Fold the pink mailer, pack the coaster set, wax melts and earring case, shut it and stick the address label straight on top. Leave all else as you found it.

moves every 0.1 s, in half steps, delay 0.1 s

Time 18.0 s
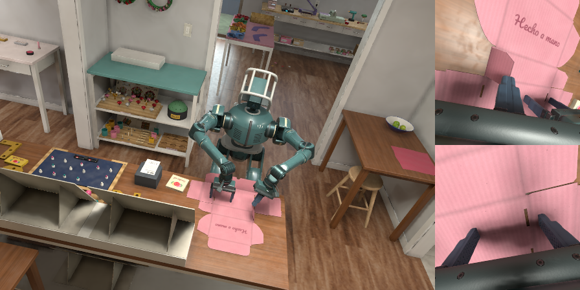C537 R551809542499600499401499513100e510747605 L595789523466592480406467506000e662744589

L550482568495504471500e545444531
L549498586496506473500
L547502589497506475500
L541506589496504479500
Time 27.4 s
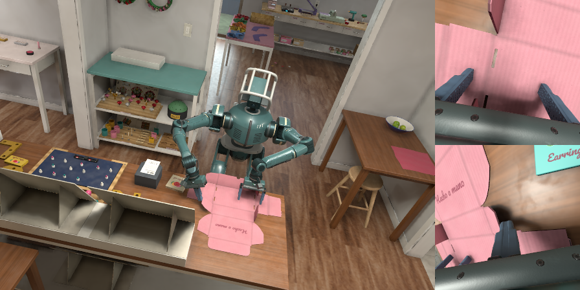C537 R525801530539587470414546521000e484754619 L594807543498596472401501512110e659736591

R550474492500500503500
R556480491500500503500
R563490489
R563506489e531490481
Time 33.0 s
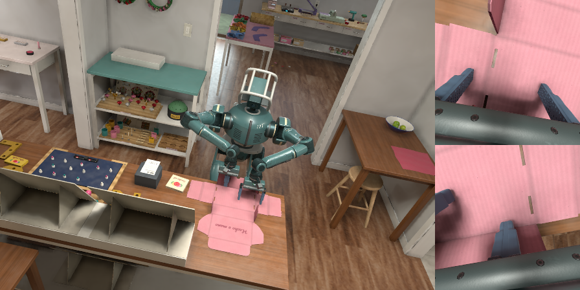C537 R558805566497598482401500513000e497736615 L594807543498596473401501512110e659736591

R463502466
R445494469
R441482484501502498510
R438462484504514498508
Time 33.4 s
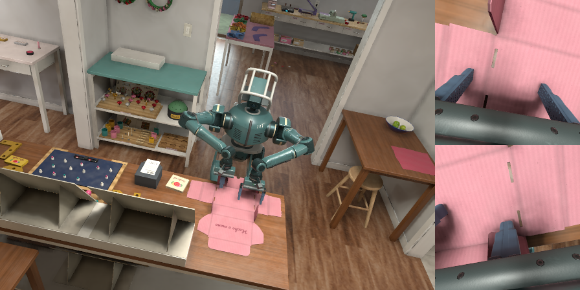C537 R549804561498598483401500513000e494737616 L594807543498596473401501512110e659736591

R439446477508528496517
R457448473508546493500
R477460474506562492528e516478500
R493466471505574491500
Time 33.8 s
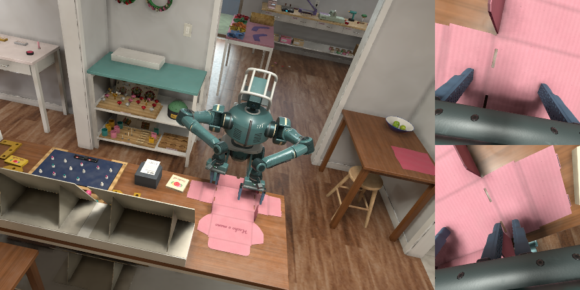C537 R539794557498599487407503538022e490735620 L594807543498596472401501512110e659736591

R498468468503582490529
R499472463503582490500
R501478457503576493529
R503490451505568494500
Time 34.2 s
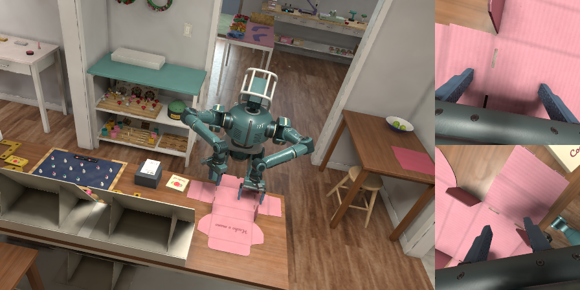C537 R538786550499600491445507583058e496732618 L594807543498596472401501512110e659736591

R507500444502560494529
R506506438502554494500
R507510437504552495529
R509512435503550497500
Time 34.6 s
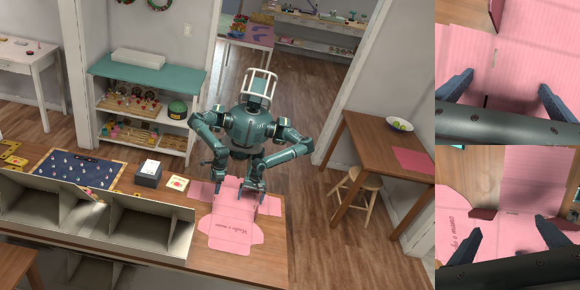C537 R539786538499600493486506599094e507733611 L594807543498596472401501512110e659736591

R508510439503546497500
R504508463501528498500
hold
hold
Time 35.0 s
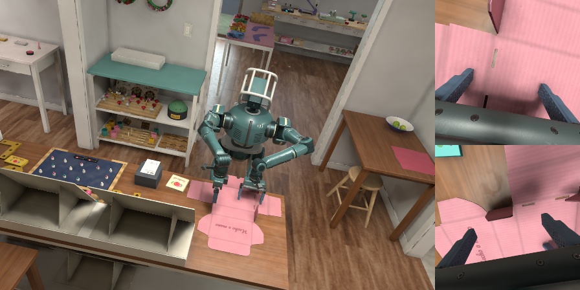C537 R541787529499600495513505599110e522740604 L594807543498596473401501512110e659736591

R498502496
hold
hold
R497532495
R491560492500502500500
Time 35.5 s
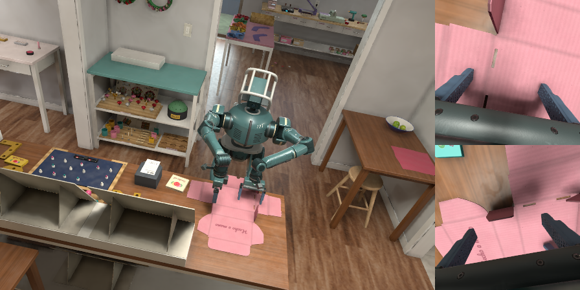C537 R541787529499600495513506599110e522740604 L594807543498596472401501512110e659736591

R488574493
R488566496
R494538508e477500507
R501508518
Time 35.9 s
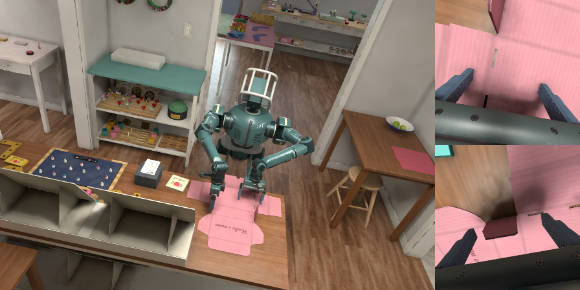C537 R538800528499600494514506599110e518745603 L594807543498596472401501512110e659736591

R502486520501500498500
R503480518506500499500
R503478518511500499500
R504476521514500498500
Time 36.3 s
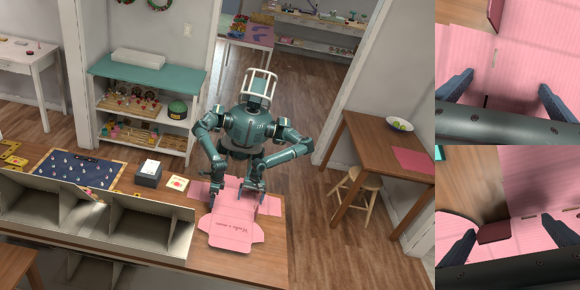C537 R539799532499600496514504599110e514741605 L594807543498596473401501512110e659736591

R504474527517500498500
R506472531518498497500
R507480536522498498500
R506490541525498497500
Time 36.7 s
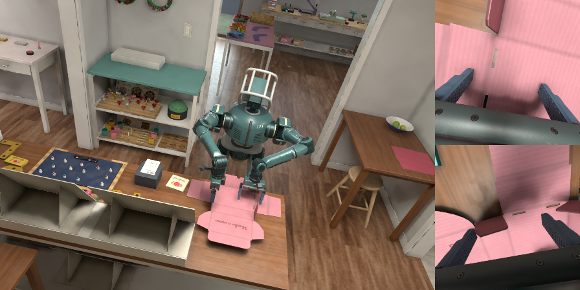C537 R539792537501600504514496599110e516739605 L593807543497596473401501514110e660737591

R506496543522500498500
R508504545522500498500
R508512545
R507522546
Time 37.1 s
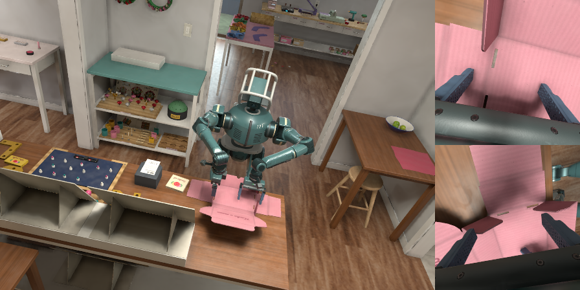C537 R540787544503599515514485598110e515737606 L593807543497596473401501514110e659737591

R506530553511498499500
R506534556
R504538534510500500500
R499540504507500501495
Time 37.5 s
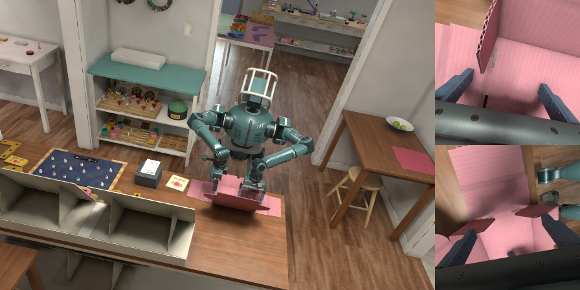C537 R542788555503599516514484598110e505734611 L593807543497596472401501514110e659737591

R496538492504500501500
R496540492504500501487
R496540492
R498536490511500499489
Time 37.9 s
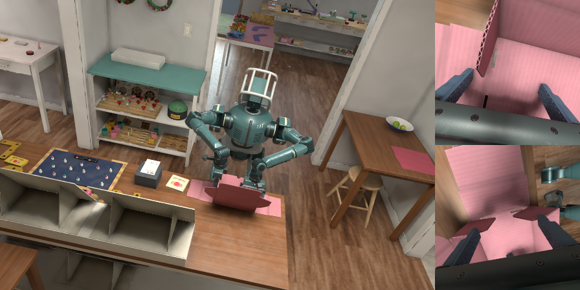C537 R542790555502599512514488598092e504734612 L593807543497596472401501514110e659737591

R497538488
R498536486511500499490
R498540486510498500500e517516485
R498538486504498501491
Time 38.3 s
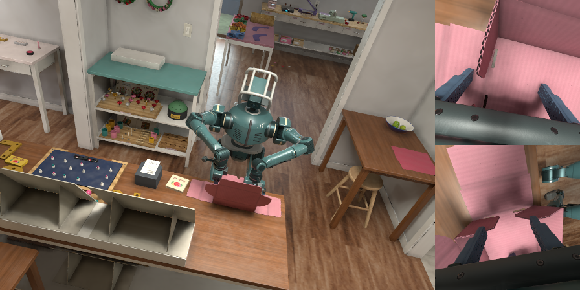C537 R542790553503599512514487598069e505735611 L593807543497596472401501514110e659737591

R498542486500498503500
R498540486496500502492
R498544486490500502500
R500542484485498503494
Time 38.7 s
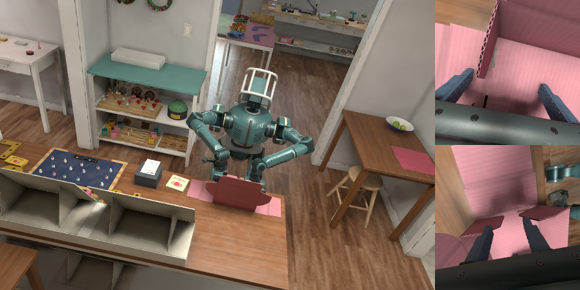C537 R542792551501600508514492599048e505734611 L593807543497596472401501514110e659737591

R497540485490498502500
R497532485
R496528486504500501500
R495528491506500499508
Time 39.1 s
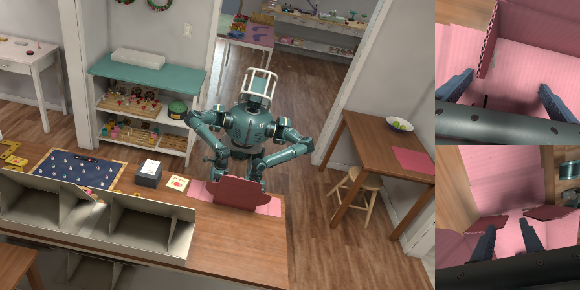C537 R543792550500600497514502599041e502733613 L593807543497596472401501513110e659737591

R495534493 L501528498
R497540495
R497544495
hold
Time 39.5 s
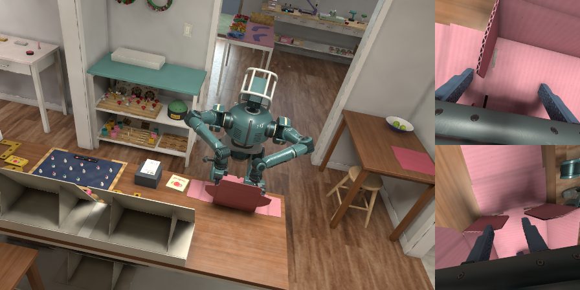C537 R543792550501600497514503599048e502733614 L593807543497596472401501513110e659737591

hold
hold
hold
R495522493514500501500
R497504495521502499503
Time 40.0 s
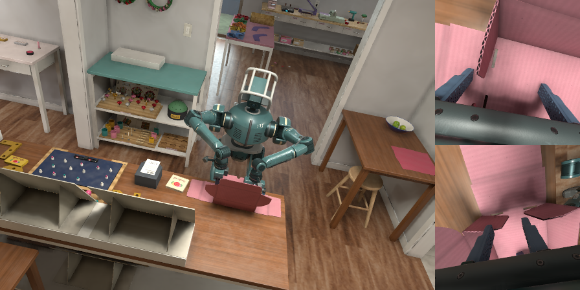C537 R543792550501600497514503599048e502733614 L593807543497596472401501513110e659737591

R498500496531502497500
R500500500538500494509
R500500503534500496500
R501504506525500497510
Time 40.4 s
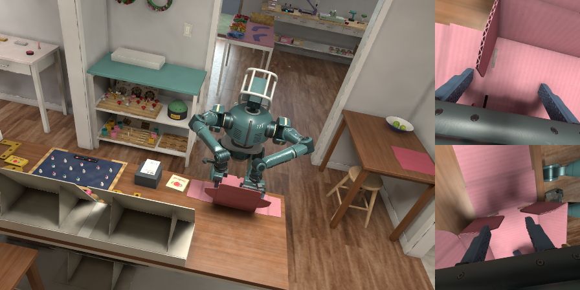C537 R543789550503599516515483597059e509735609 L593807543497596473401501513110e659737591

R501508511517500498500
R502512514508498499511
R502512514
R502514514502500501512
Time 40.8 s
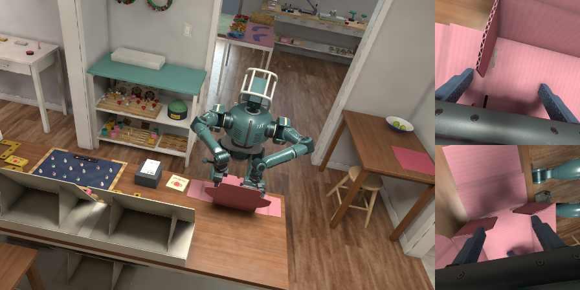C537 R543788552504597523515476596079e512737607 L593807543497596473401501513110e659736591

R503514515
R503518518502500501510
R502518520e483492512
R502520520500500500506
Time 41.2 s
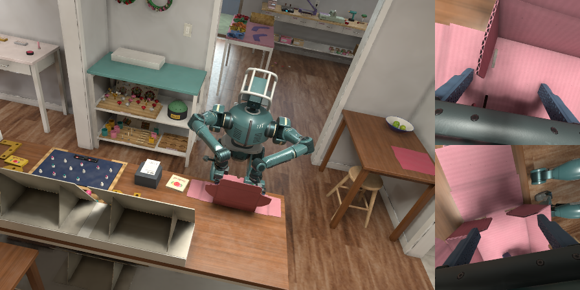C537 R544788556503598521515478596097e508735610 L593807543497596473401501513110e659736591

R502520517497500500500
R500524513493500502497
R499524507488500503500
R499522502483500502491
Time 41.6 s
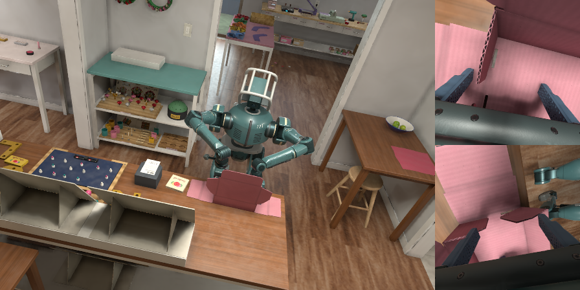C537 R544791560502599515515485598100e503732613 L593807543497596473401501513110e659737591

R498518493489500501500
R497514488497500500490
R497516485
R498516486502500501490
